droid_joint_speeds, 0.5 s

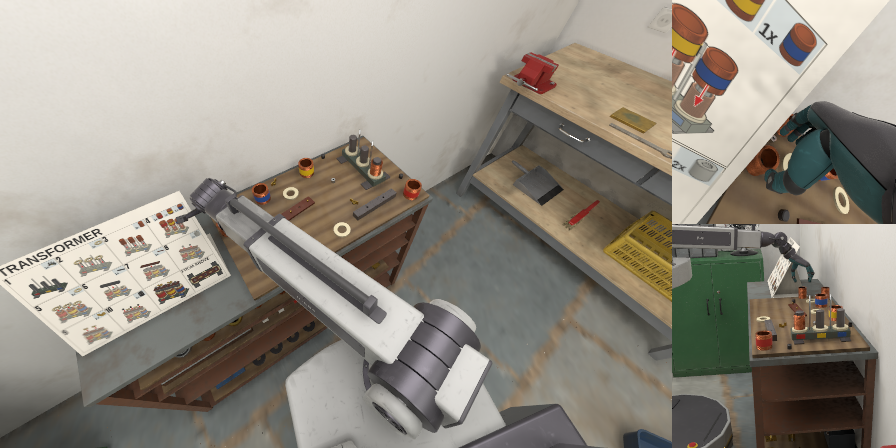R joints -31 84 96 -15 -49 25, 646 335 109, 0 0 -100, 98 21 0, 55, tips 15 13 122, 22 83 122, 4 83 123, -12 83 120, -28 85 106. Torso joints 689. Base. Camera 22 150 837, 54 -18 -82, -32 -95 0

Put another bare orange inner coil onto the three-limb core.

[-0.01, -0.12, 0.010, -0.04, 0.12, 0.06, 0.40, 0.000, 0.000, 0.000, 0.000, 0.000, 0.000, 0.000, 0.000, 0.000, 0.000, 0.000, 0.000, 0.000, 0.000, 0.000, 0.000, 0.000, 0.000, 0.000]
